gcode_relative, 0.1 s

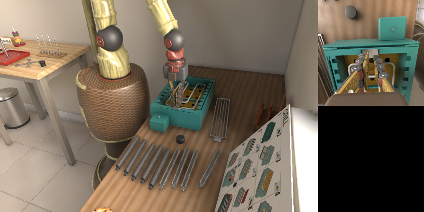R 219 -369 894, 1 0 -100, -73 69 -1, 10. Base. Camera -136 -1169 1458, 27 79 -55, 93 -36 -6

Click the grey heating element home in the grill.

G91 G1 X-0.5 Y-0.5 Z-3.6 A0.1 B0.1 C0.5 S9.8
